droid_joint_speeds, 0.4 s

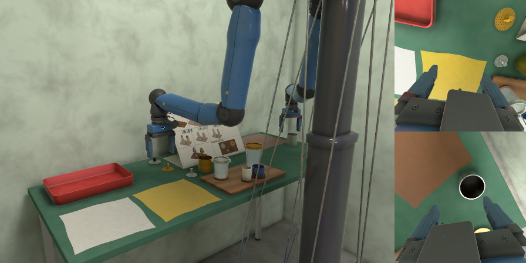R joints 42 18 69 0 -88 -15, 423 -527 100, 0 1 -100, -46 -89 -1, 94. L joints 18 1 100 0 -101 -18, 424 328 144, 0 0 -100, -1 -100 0, 93. Torso joints 842. Base. Camera -635 949 552, 77 -59 -26, -61 -79 -1

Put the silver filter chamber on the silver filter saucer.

[0.11, 0.26, -0.45, 0.00, 0.18, 0.00, 0.00, 0.00, 0.00, 0.00, 0.00, 0.00, 0.00, 0.01, 0.000, 0.000, 0.000, 0.000]
